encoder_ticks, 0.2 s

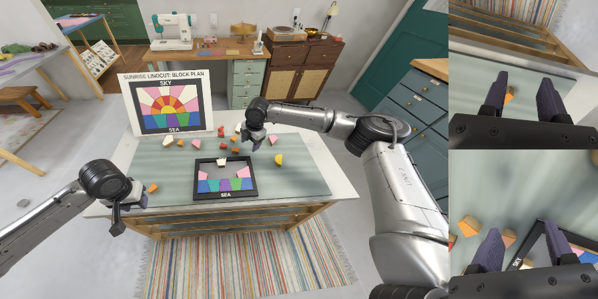R joints 90 56 -95 93 90 -84 -61, 553 -352 822, 0 1 -100, -99 -15 0, 58. L joints 83 34 -86 102 84 -91 47, 520 131 820, 0 0 -100, 35 94 0, 42. Torso joints 252. Base. Head -29 51. Camera 227 -37 1316, 55 -31 -77, -49 -87 0
3071,2681,962,3108,3069,1091,1353,58,2990,2437,1069,3204,3004,1011,2578,42,252,0,0,2048,1715,2625

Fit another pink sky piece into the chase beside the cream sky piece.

3066,2720,970,3071,3070,1084,1170,58,2991,2437,1069,3204,3005,1010,2578,42,251,0,0,2048,1716,2625
